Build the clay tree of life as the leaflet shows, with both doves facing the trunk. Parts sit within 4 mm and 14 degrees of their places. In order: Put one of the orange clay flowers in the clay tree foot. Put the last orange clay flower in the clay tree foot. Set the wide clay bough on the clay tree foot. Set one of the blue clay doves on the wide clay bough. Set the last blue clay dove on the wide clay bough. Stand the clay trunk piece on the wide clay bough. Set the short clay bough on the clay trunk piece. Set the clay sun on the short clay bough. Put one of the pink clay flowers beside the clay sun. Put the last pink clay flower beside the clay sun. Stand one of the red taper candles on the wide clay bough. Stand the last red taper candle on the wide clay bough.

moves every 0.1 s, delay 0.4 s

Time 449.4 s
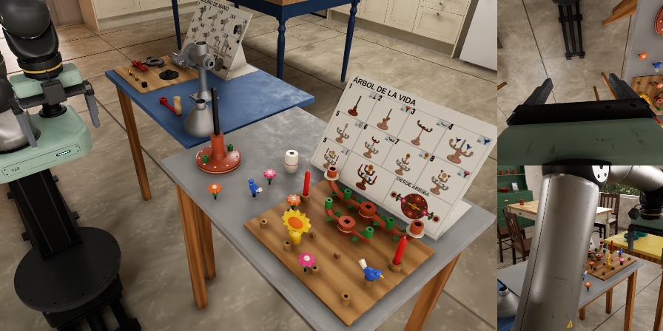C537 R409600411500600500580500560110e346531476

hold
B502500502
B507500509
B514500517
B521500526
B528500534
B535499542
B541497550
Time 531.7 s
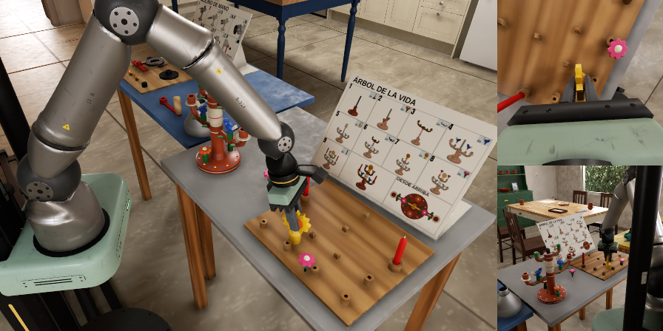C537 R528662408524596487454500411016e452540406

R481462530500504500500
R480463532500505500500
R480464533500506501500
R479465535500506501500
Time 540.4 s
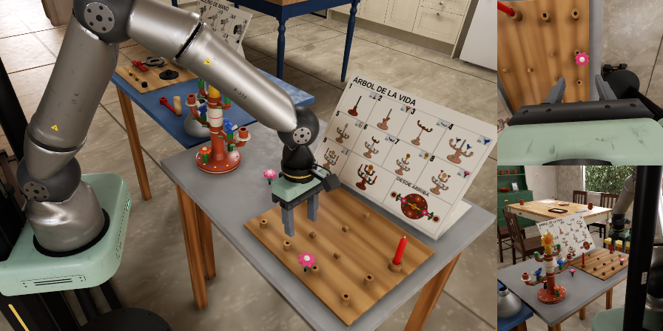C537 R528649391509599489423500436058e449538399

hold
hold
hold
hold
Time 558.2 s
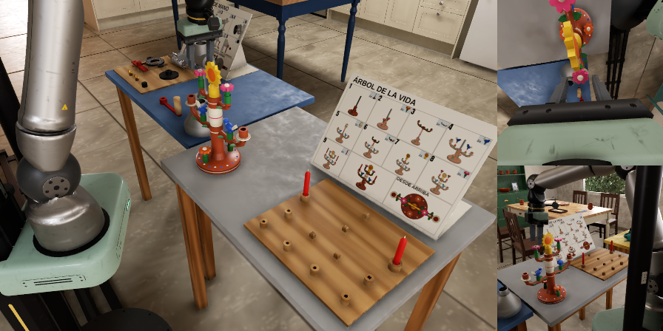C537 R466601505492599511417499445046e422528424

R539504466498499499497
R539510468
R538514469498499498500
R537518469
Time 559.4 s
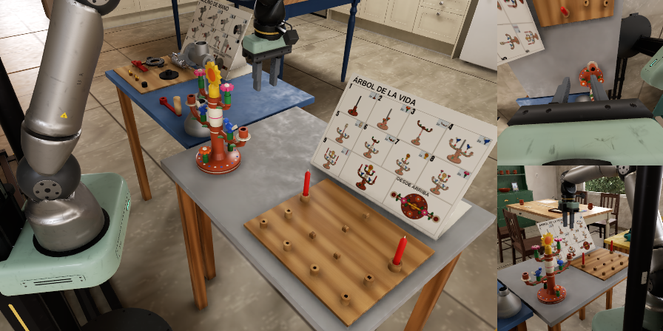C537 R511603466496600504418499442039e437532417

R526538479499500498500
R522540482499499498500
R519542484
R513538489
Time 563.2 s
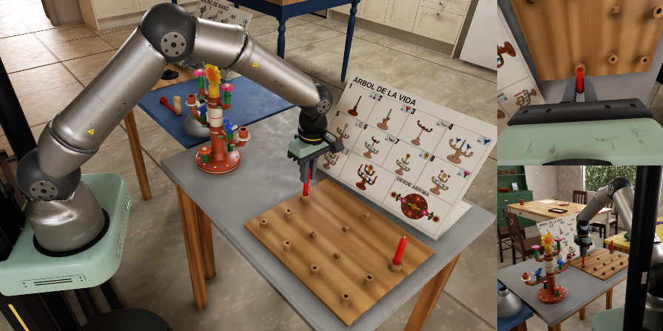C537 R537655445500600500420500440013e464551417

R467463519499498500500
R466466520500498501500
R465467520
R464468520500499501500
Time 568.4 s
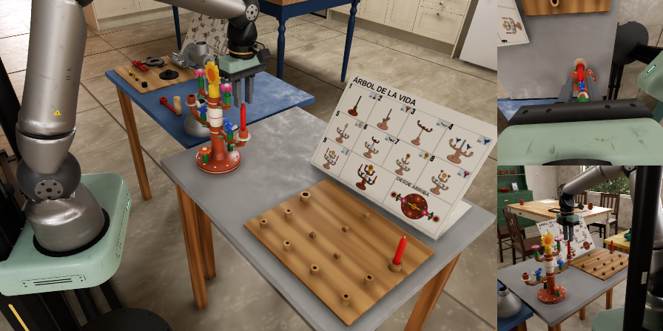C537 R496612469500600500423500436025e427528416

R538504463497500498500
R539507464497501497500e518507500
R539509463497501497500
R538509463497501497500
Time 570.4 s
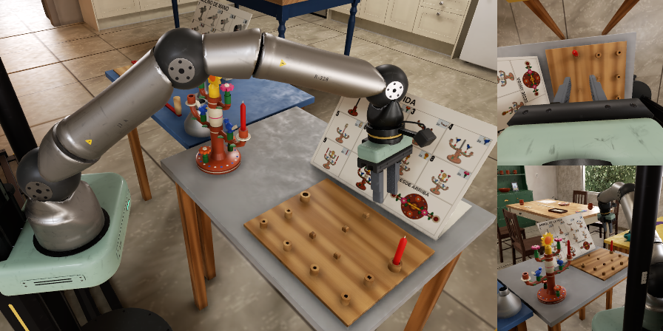C537 R572632396515597479420500441035e473559405

R503515498
R500507500
hold
R500500500
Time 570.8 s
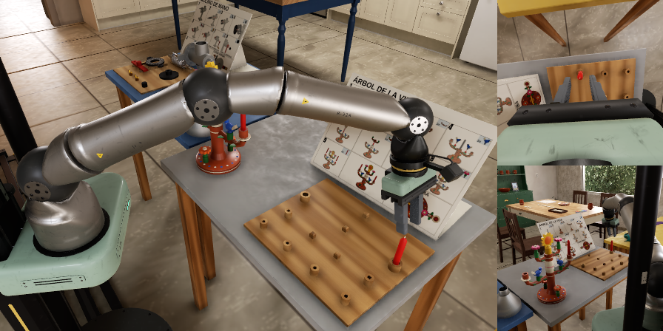C537 R582643386516596478419500441035e482574400

hold
hold
R500505500
R500510500
R500517500
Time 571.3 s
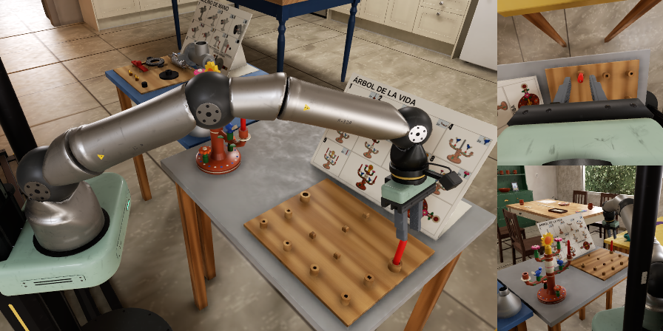C537 R582646386516596478419500441035e483576400

R500522501500500500490
R500524501
R500521500500500500495
R500515499
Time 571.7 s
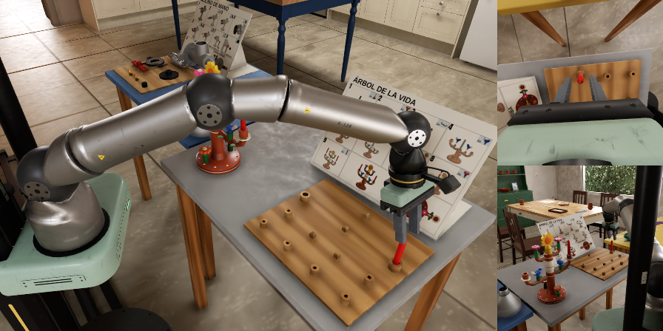C537 R582649386516596478420500441035e484576400

R500509500
R500504500
hold
hold
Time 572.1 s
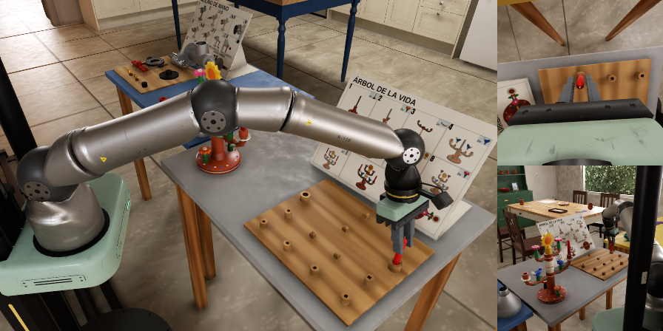C537 R582659386516596478420500441022e485580400

R500499500500500500487
hold
hold
hold
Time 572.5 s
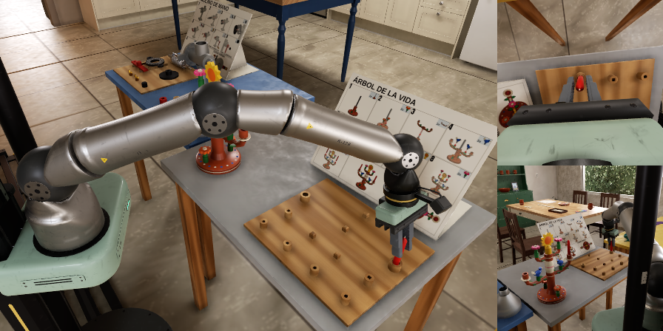C537 R582660386516596478419500441022e485580400

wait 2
R500494500
R499486501
R497475503
R494469507
R487466518
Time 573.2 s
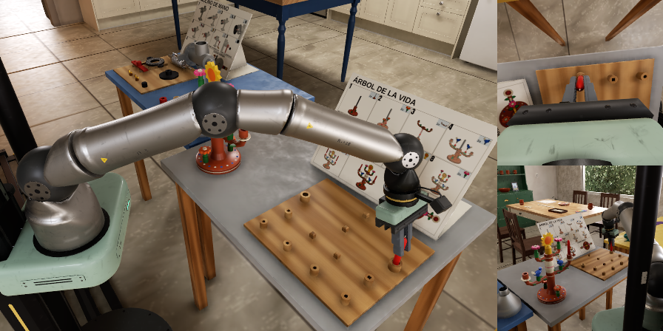C537 R582660386516596478419500441013e485580400

R480467528
R476469535
R474473539500499500500e477468522
R474476541
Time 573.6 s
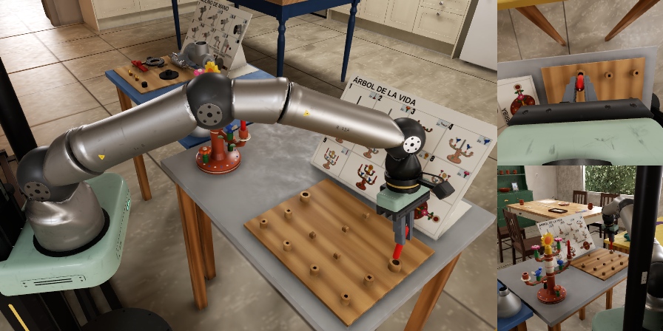C537 R581650388516596478420500441013e483575401

R474478542
R475480542
R475481544
R474481545500499501500
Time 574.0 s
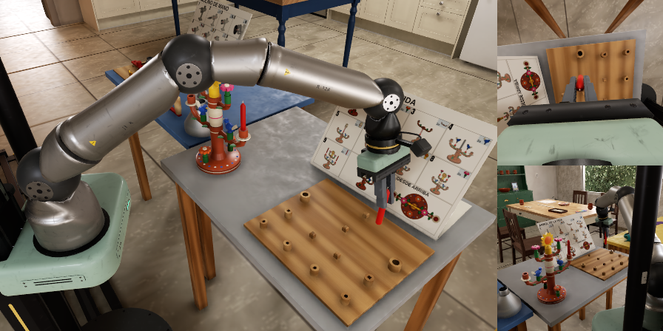C537 R570636405517596478420501440013e471557410

R474482544
R474484543
R473485544
R473484545
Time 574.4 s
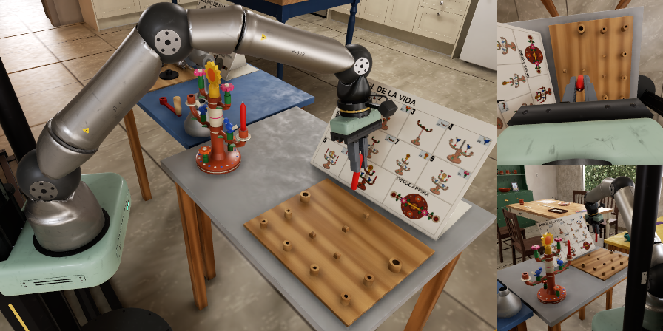C537 R560628422517596478420501440013e464550416

R472485544500499500500
R472486543
R471486543
R470488543
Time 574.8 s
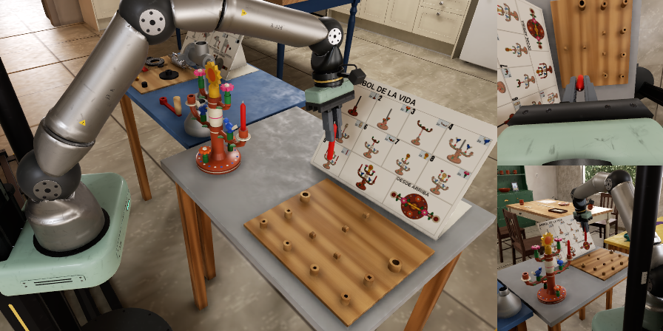C537 R548620441517596478421500439013e455545423

R468488543500499501500
R468488541
R467489541
R465490540
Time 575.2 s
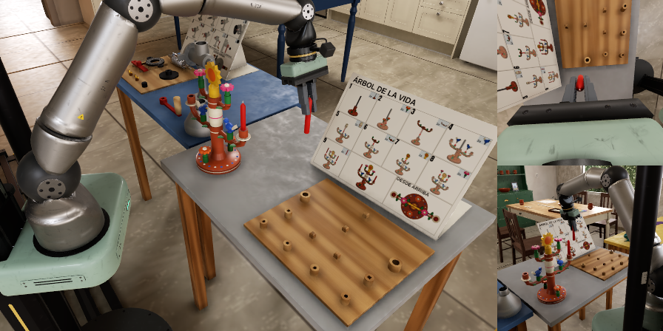C537 R535614460517596478421500439013e448541429

R464491539
R463492537500499500500
R461492536
R458493534
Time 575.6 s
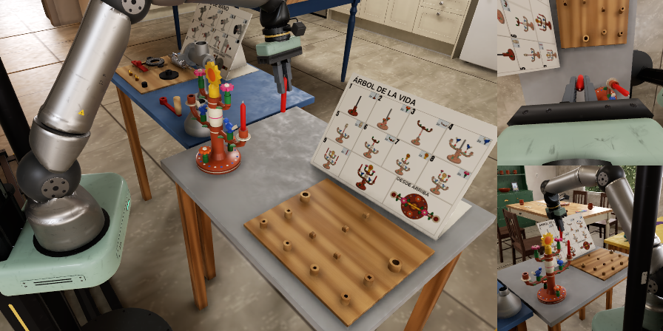C537 R519608481517596479422500438013e441540436

R458495532
R456497530500499501500
R454498528
R452500525
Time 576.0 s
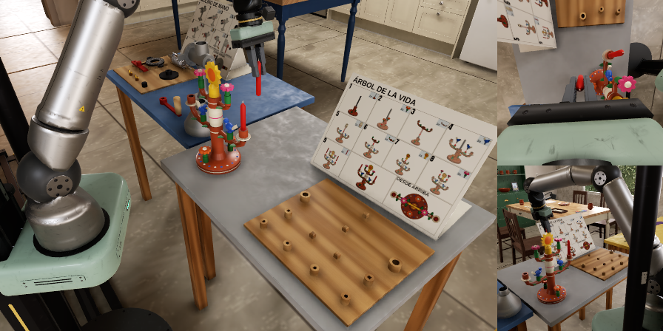C537 R504605496517596479422500437013e436539440

R451503522
R451508518
R452512514
R459518509e484497503
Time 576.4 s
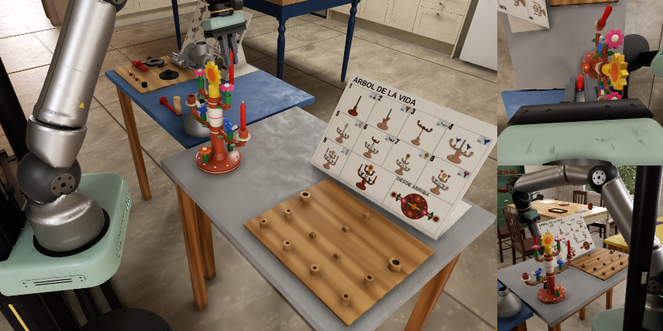C537 R485603509517596479423500436013e429538444

R469523504
R483522501
R494518500
R499510500
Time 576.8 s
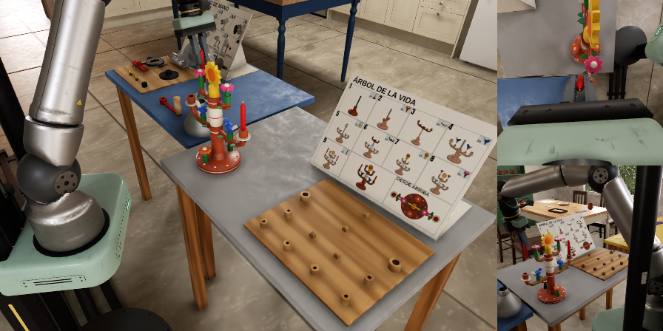C537 R463606517517596479423500436013e422537446

R500504500
hold
hold
hold
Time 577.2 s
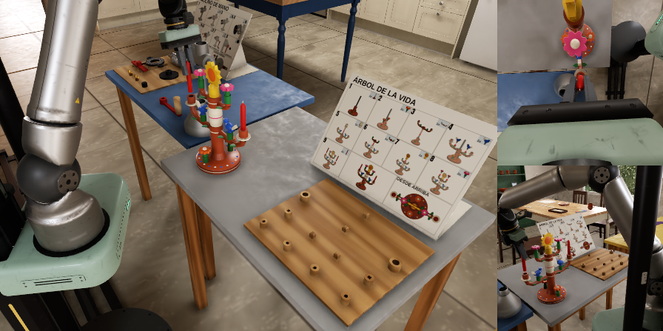C537 R454616518517596479423499436013e419537447

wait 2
R500501501
R500503501
R500504500
R500504500
R500505500
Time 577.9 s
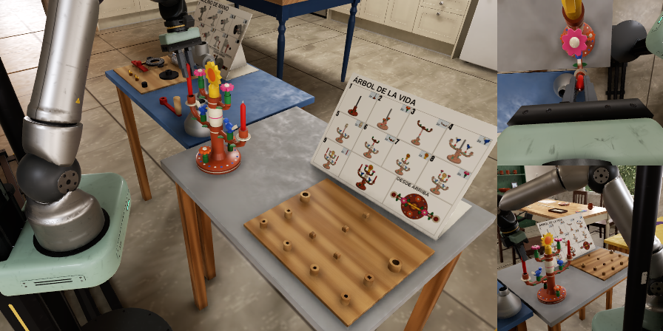C537 R454616518517596479423499436013e420537447

R500505500
R500505500
R500505500
R500505500501500500500
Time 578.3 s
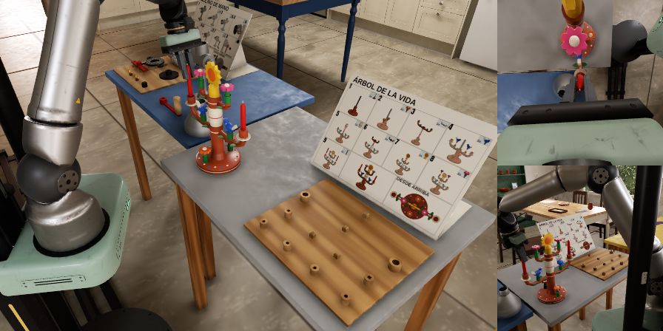C537 R454618518517596479423499436013e420537448

R500504500
R500504500
R500505500
R500505500
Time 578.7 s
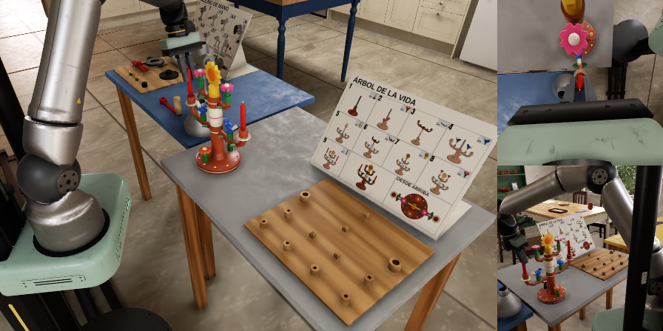C537 R454620518517596479423499436013e420537448

R500504500
hold
R500501500
hold
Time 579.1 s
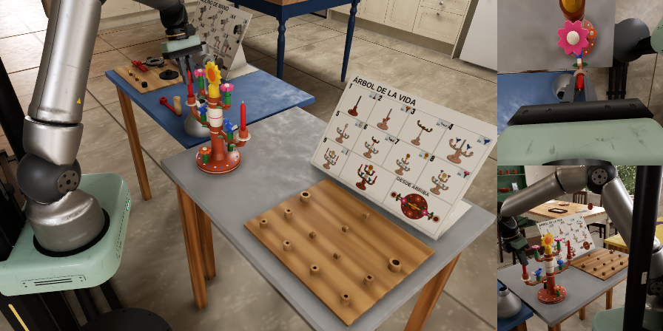C537 R454622518517596480423500436013e420537448

hold
R500500500500500500512
hold
hold
hold
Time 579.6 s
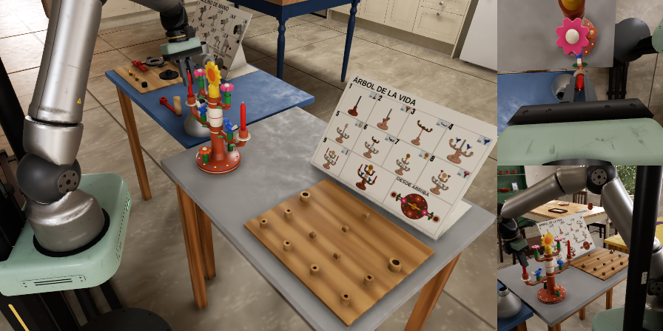C537 R454623518517596480423500436013e420538448

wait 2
R499495501
R498488503
R496478505
R495470506500500500504
R492463503
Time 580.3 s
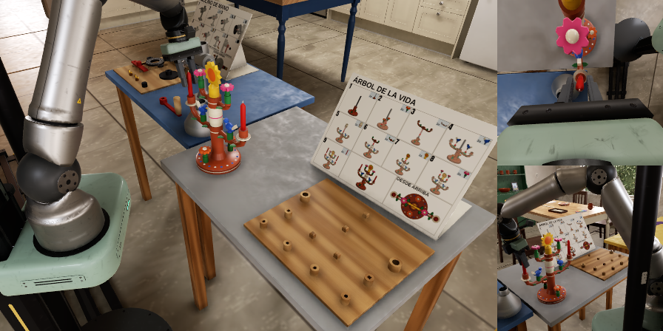C537 R454623518517596479423500436025e420537448

R489459498499500500540
R487460488499500500540
R485464478500500500538
R485470470
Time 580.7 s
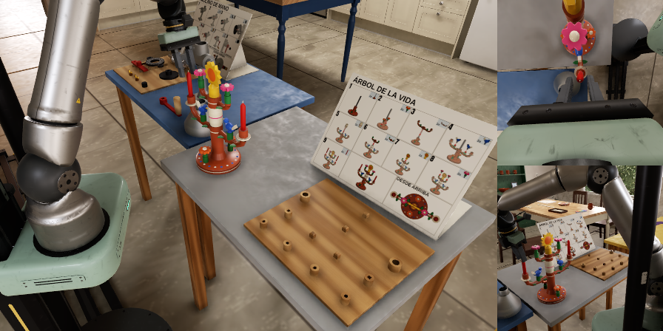C537 R453614520517596480423500436029e419537447

R485475467500500500503
R487482470
R490487475
R493491483
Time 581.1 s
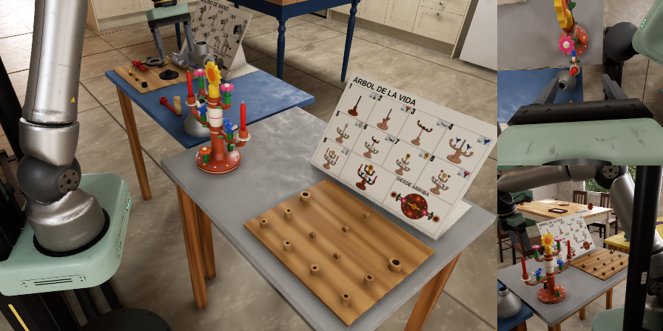C537 R447595514517596480423500436097e413530436

R496494489
R498498494
R499499497
hold
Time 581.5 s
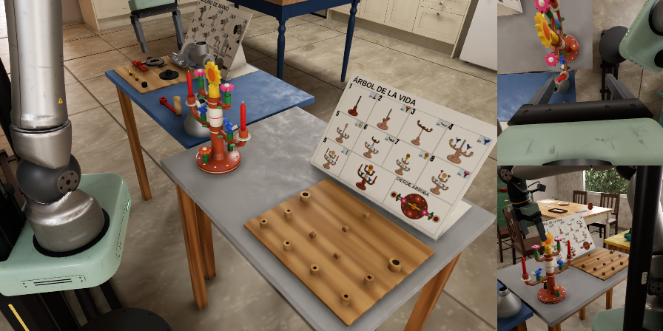C537 R442589502517596480423500436100e409526427

hold
hold
hold
hold
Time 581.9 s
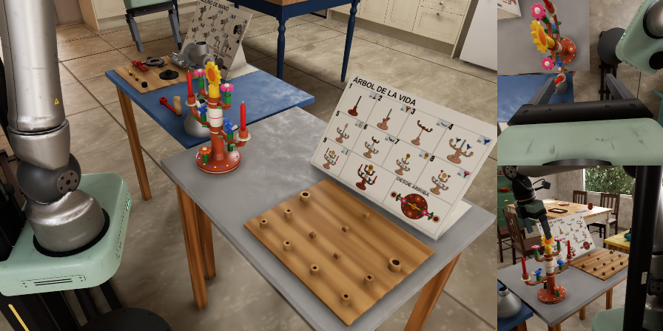C537 R440587499517596480423500436100e407526424

hold
hold
hold
hold
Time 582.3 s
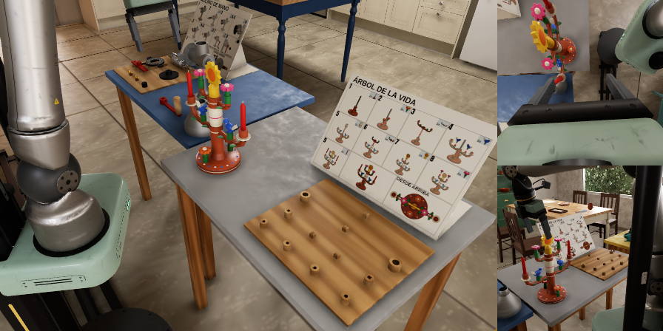C537 R440587499517596480423500436100e407526424

hold
hold
hold
hold
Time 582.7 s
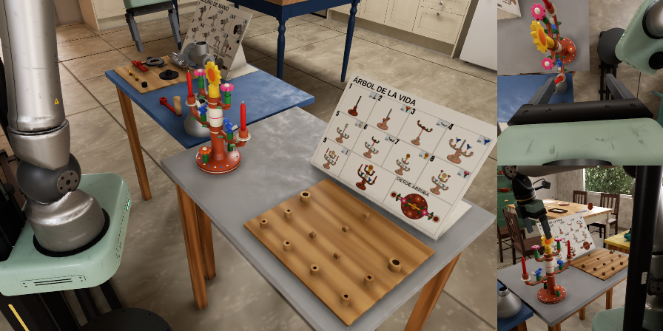C537 R440587499517596480423500436100e407526424

done
